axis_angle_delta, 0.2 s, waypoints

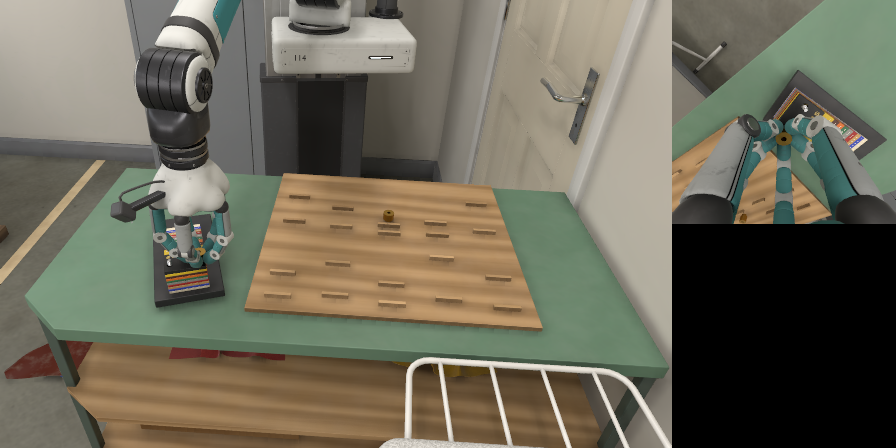R 715 -232 74, 0 0 -100, -99 15 0, 14, tips 0 -16 147, 15 -5 147, 9 12 147, -9 12 147, -15 -5 147. Base. Camera 1319 -119 540, -81 12 -57, 12 99 3

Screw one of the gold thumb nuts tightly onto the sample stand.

position: 0.0 0.0 0.0; rotation: -0.24 0.13 0.96 0.2; gripper: 0.0; thumb: 0.0 0.5 -0.2; index: -0.7 0.3 -0.4; middle: -0.4 -0.6 -0.4; ring: 0.4 -0.7 -0.4; little: 0.7 0.2 -0.4
